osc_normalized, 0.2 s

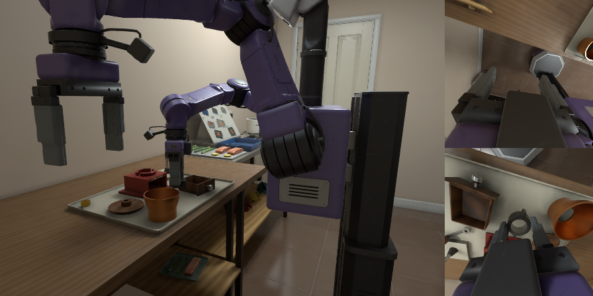R 422 69 78, 0 0 -100, -31 95 0, 49. L 327 487 251, 0 0 -100, 0 -100 0, 94. Base. Camera 20 779 324, 33 -92 -18, -94 -34 1

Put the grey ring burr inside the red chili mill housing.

[0.134, -0.039, 0.080, -0.001, 0.000, 0.492, 0.16, 0.000, 0.000, 0.000, 0.000, 0.000, 0.000, -1.00, 0.000, 0.000, 0.000]
